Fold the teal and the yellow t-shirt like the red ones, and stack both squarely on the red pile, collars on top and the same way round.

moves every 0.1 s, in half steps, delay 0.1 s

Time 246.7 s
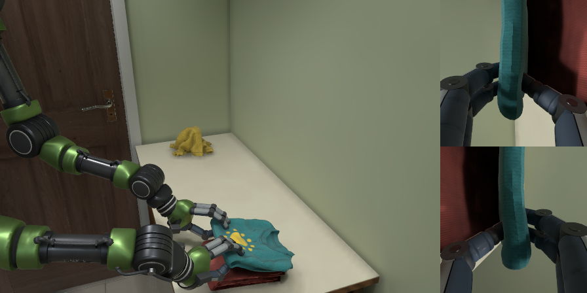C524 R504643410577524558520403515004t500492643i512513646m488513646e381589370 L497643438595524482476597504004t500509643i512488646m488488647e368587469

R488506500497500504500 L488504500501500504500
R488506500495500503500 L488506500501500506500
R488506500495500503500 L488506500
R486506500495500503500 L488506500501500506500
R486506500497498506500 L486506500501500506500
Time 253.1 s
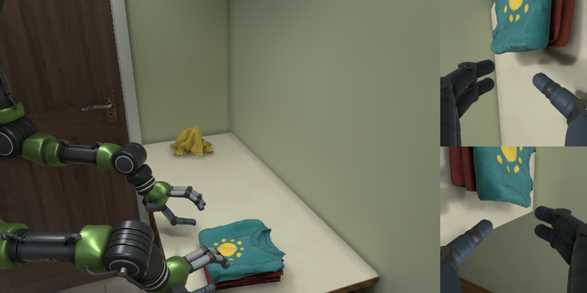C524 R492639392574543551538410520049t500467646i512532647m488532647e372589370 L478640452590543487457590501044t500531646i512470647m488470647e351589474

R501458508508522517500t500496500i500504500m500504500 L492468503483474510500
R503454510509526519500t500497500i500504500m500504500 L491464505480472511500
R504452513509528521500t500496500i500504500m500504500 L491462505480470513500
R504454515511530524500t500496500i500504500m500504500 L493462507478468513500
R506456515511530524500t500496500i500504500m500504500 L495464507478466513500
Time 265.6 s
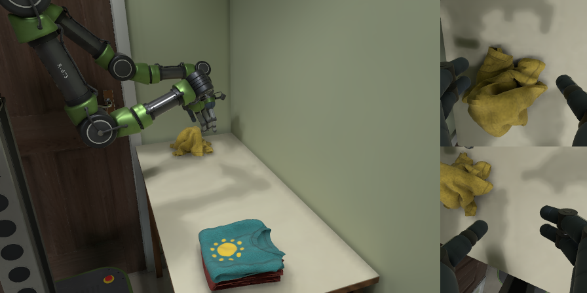C524 R476612558512591540561525425060t500461645i512538646m488538646e407585480 L485633618505599512533509406098t500558646i512444647m488443647e398562593

L490498497t500502500m500499500 B503500500
L486498496 B505499500
L483500494 B507499500
L479500491 B509499500
L475498491 B511499500
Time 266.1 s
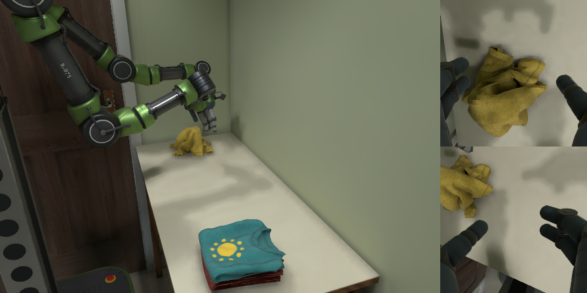C524 R479612559512591540561525425060t500461645i512538646m488538646e409585481 L485633618505599512533509406100t500559646i512442647m488442647e398564593

L471498490 B513499500
L467498487 B514499501
L463500487 B515499501
L461498487 B515498500
L459498486 B516498500
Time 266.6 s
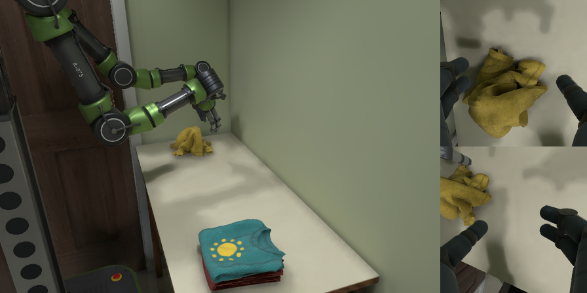C524 R485612562512591540561525425060t500461645i512538646m488538646e416585483 L485633619506599512533509406100t500559646i512442647m488442647e397570593

L462498485500502500500 B516498500
L462498485 B516498500
L463498487 B515498500
L463498487 B515499500
L465500487 B514499500
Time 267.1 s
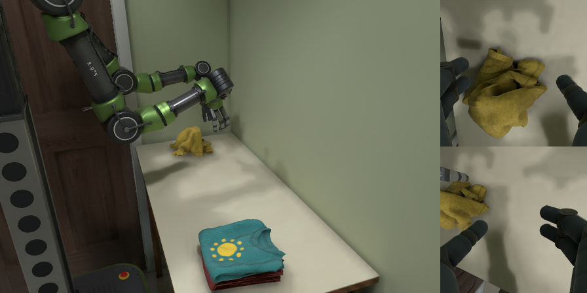C524 R494612564512591540561525425060t500461645i512538646m488538646e424585486 L485633619506599512532509406100t500559646i512442647m488442647e398576592

L469498488 B512499500
L471500490 B510499500
L475498491 B509499500
L479498491 B507499500
L487498494 B505499500
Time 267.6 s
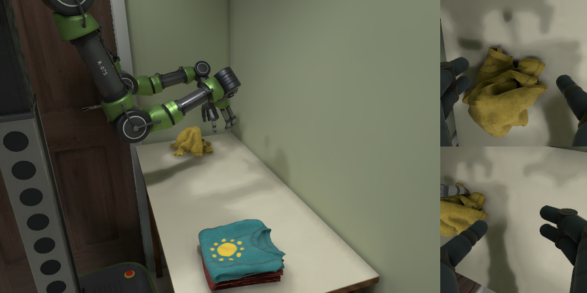C524 R499612566512591540561525425060t500461645i512538646m488538646e430585488 L485633618506599512532509406100t500559646i512442647m488442647e397580592

L491498495 B503500500
L494498497
hold
hold
hold
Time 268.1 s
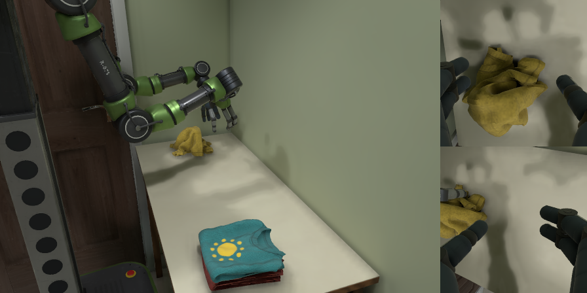C524 R500612567512591540561525425060t500461645i512538646m488538646e431585488 L485633618506599512532509406100t500559646i512442647m488442647e397580592

hold
L500500498500502500500t500499500
L498500498500504498500t500498500i500501500m500501500
L498500498502510498500i500502500m500502500
L499500496503514496500t500498500
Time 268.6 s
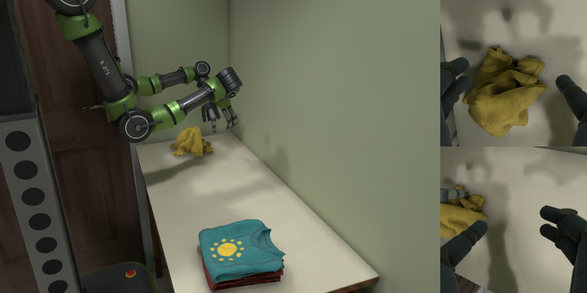C524 R500612567512591540561525425060t500461645i512538646m488538646e431585488 L485633618506599512531509405099t500558646i512443647m488442647e397580592

L499500496505522497500t500493500i500505500m500505500
L499502494505526495500t500497500i500504500
L501504494505532495500t500497500i500504500m500504500
L501504492505536495500i500501500m500501500
L501504492505540493500t500494500i500504500m500504500
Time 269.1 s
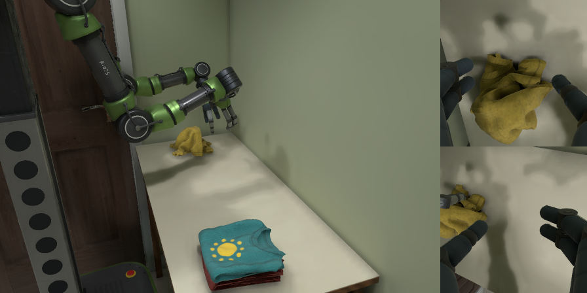C524 R500612567512591540561525425060t500461645i512538646m488538646e431585488 L485634617512598513513512402089t500554646i512448647m488447647e397581591

L499506492505540493500t500496500m500504500
L499508494507540493500t500497500i500504500m500504500
L499508494507540493500t500496500i500504500m500504500
L499508492507540493500i500504500m500505500
L499508492505540493500t500493500i500508500m500508500
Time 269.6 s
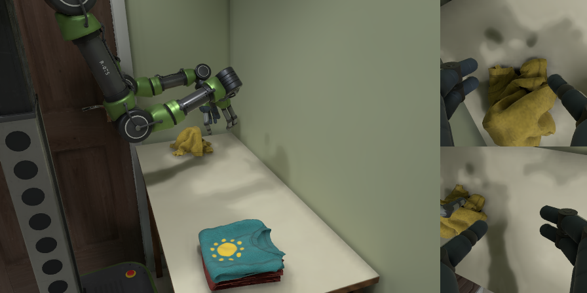C524 R500612567512591540561525425060t500461645i512538646m488538646e431585488 L486636616521597513484516403078t500548646i512452647m488453647e397581591

L499508492507540493500t500499500i500501500m500502500
L499508492507540493500t500494500i500505500m500504500
L499508492508540497500i500505500m500505500
L499508492510540499500i500509500
L501510492512540504500t500495500i500505500m500505500
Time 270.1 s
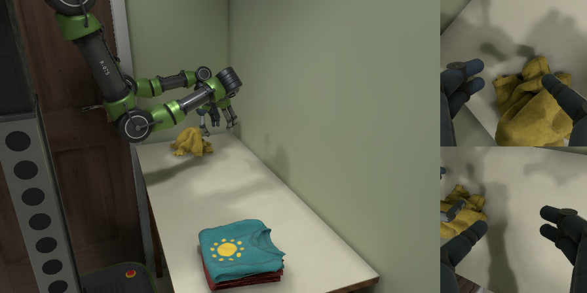C524 R500612567512591540561525425060t500461645i512538646m488538646e431585488 L486638614529595510456522413064t500541646i512460647m488460647e397581590

L499512492512540504500t500495500i500505500m500505500
L499512492512540504500t500495500i500505500m500505500
L497512492512540504500t500494500i500505500m500505500
L497512490514540504500t500494500i500505500m500505500
L497512492514540504500t500494500i500506500m500505500
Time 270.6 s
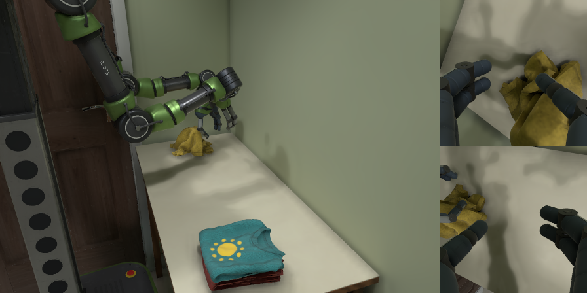C524 R500612567512591540561525425060t500461645i512538646m488538646e431585488 L486641613530595509432528432049t500533646i512468647m488467647e400580589

L499514490514540504500m500505500
L499516492511540506500t500496499i500503499m500503499
L499516492511538506500i500504500m500504500
L497516492512538504500t500496499i500503499m500502499
L497514492512536504500t500493498i500505499m500505499
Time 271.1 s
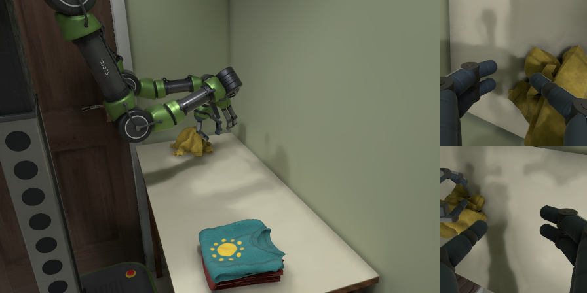C524 R500612567512591540561525425060t500461645i512538646m488538646e431585488 L486644611529595509414530459037t500527645i512474647m488473647e403579588

L495514491512532504500t500499500i500501500m500501500
L497510494510526503500t500498500i500503500m500503500
L497508494506520501500t500500501m500502501
L497506495504514501500t500499500i500501500m500501500
L496504497502510500500t500494499i500504499m500504499
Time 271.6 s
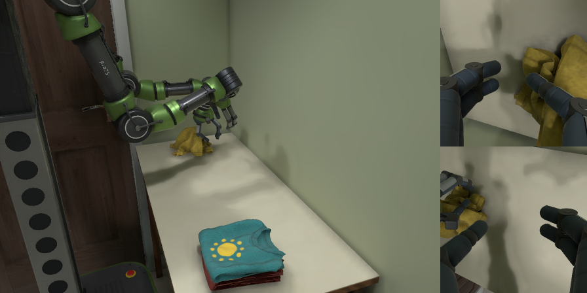C524 R500612567512591540561525425060t500461645i512538646m488538646e431585488 L486647610529595510407531480029t500523645i512478646m488476646e403579586

Lt500499500i500501500m500501500
Lt500495499i500504499m500504499
Lt500503501i500499501m500500501
hold
Li500498501
hold
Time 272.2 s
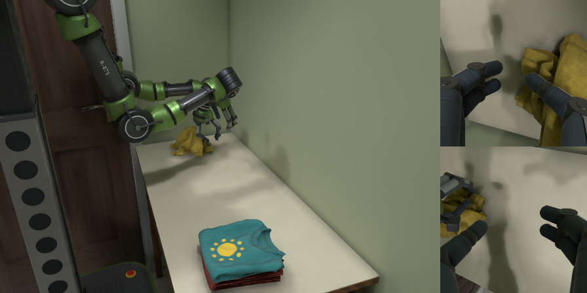C524 R500612567512591540561525425060t500461645i512538646m488538646e431585488 L486648609529595509406531483027t500523645i512479647m488478647e403579586

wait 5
L502502500500500502500
L504504501499500504500
L508510503499500508500
L507516505498500512500
L507520505496500514500
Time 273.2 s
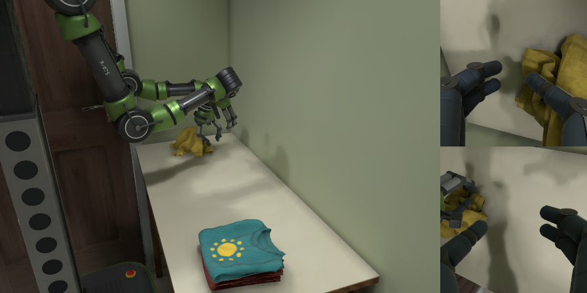C524 R500612567512591540561525425060t500461645i512538646m488538646e431585488 L487649610526596509405528483028t500523645i512479647m488478647e405578586

L503522505496500514500
L502524502496500514500
L498526500496500514500
L496526499496500514500
L494526499496500512500
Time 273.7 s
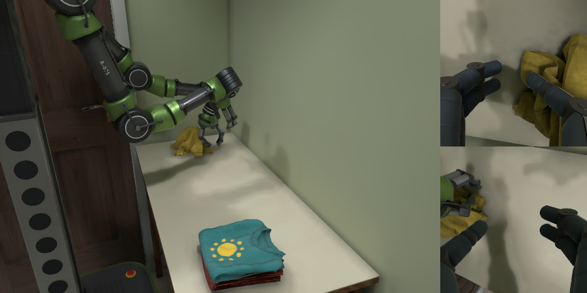C524 R500612567512591540561525425060t500461645i512538646m488538646e431585488 L488655611516599506403517482028t500523645i512479647m488478647e415571589

L492522499497500510500
L492516499497500508500
L492508499
hold
hold
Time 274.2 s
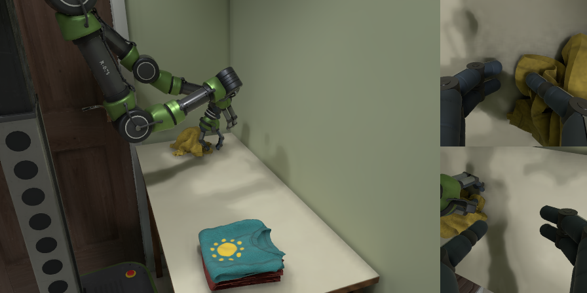C524 R500612567512591540561525425060t500461645i512538646m488538646e431585488 L487659610510599504402510482028t500523645i512479647m488478647e422565591

hold
hold
L498500498
hold
L498502500
L498502500
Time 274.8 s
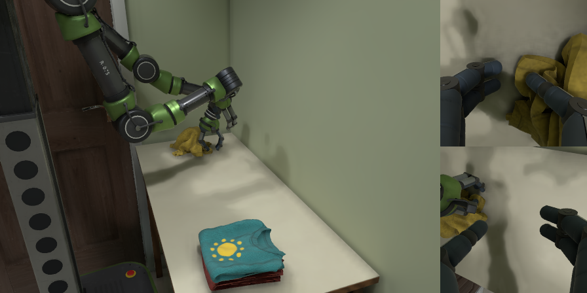C524 R500612567512591540561525425060t500461645i512538646m488538646e431585488 L487659610510599504402510482028t500523645i512479647m488478647e423564591

hold
Lm500501500
L496500499t500496499i500503499m500503499
Lt500497500i500503500m500503500
L494500499t500495499i500505499m500505499
Lt500499500i500501500m500502500
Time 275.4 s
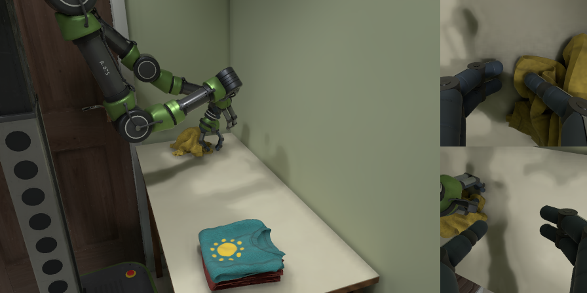C524 R500612567512591540561525425060t500461645i512538646m488538646e431585488 L487660610510599504402510482024t500521645i512480646m488480646e423564591

L496500497t500495499i500504499m500504499
L498500498t500499501i500501501m500501501
L496500497t500498499i500502499m500503499
Lt500500501i500501501m500501501
L494502499t500497499i500503499m500503499
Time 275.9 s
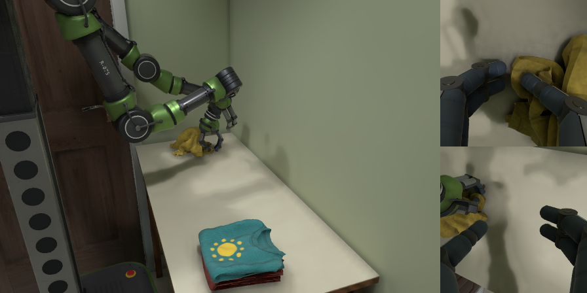C524 R500612567512591540561525425060t500461645i512538646m488538646e431585488 L487660610510599504402510482016t500517645i512484646m488484646e423564591

Lt500493498i500506498m500506498
L496502499t500500501i500501500m500501500
hold
Lt500500501i500501500m500501500
L494502497t500494498i500506498m500506498
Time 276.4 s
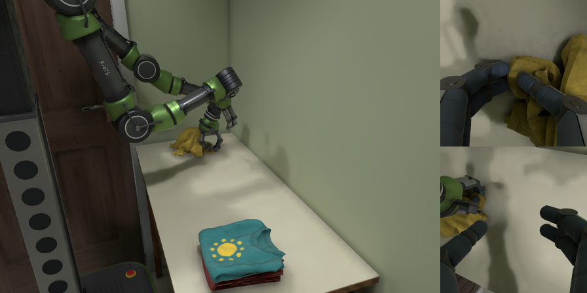C524 R500612567512591540561525425060t500461645i512538646m488538646e431585488 L486660610510599504402510482009t500513644i512487646m488487646e423564591

Lt500492497i500507498m500508498
Lt500493497i500507498m500507498
hold
L496498499t500498500i500502500m500502500
L496500499t500500501i500500501m500501500
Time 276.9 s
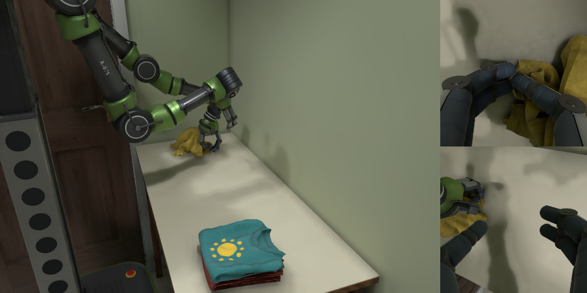C524 R500612567512591540561525425060t500461645i512538646m488538646e431585488 L486661610510599504402510482000t500507642i512493644m488493644e423564591

Lt500502502i500499501m500499501
hold
L496502499t500503502i500499501m500499501
hold
Lt500504502i500499501
Li500499500m500499500
L494502499t500505502i500499500
Lt500502501i500502499m500501499
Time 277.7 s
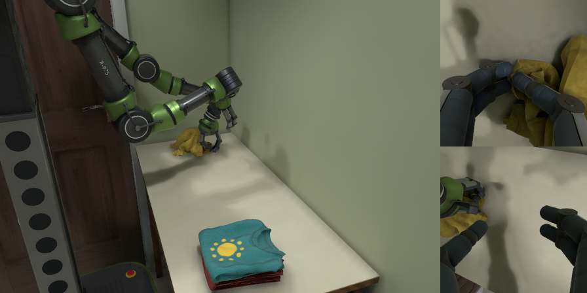C524 R500612566512591540561525425060t500461645i512538646m488538646e431585488 L486661610510599504402510482000t500507643i512491646m488491646e423564591

Lt500498500i500505499m500504499
Lt500495498i500507497m500507497
L494502499t500493497i500508497m500508497
Lt500486493i500514494m500514494
L494500497t500483490i500516492m500516492
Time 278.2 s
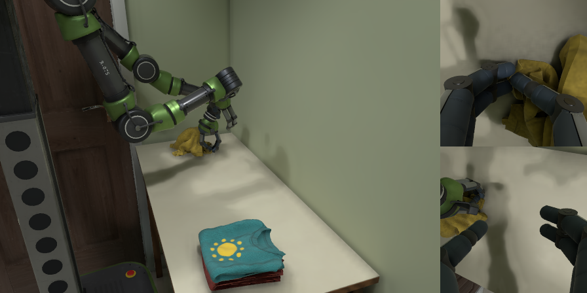C524 R500612566512591540561525425060t500461645i512538646m488538646e431585488 L486661610510599504402510482000t500505642i512493645m488493645e423564591

hold
L496502497
L496502499
hold
hold
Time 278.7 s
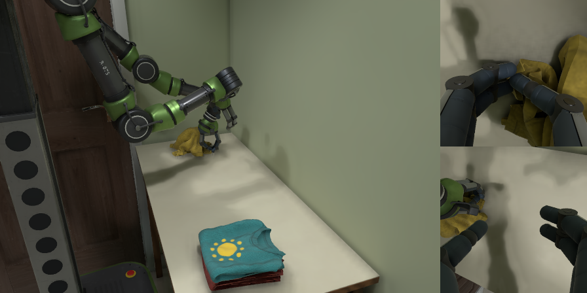C524 R500612567512591540561525425060t500461645i512538646m488538646e431585488 L485661610510599504402510482000t500504642i512494645m488494645e422565591

hold
R498498500 L496500499
R498488500e502488502 L496490499e506484503
R498472500e502472502 L496474499e506468503
R498454500e504456503 L496454499e504454501
R498438500e506448503 L496438497e498452500
R496434497e506446503 L496432497e496452499
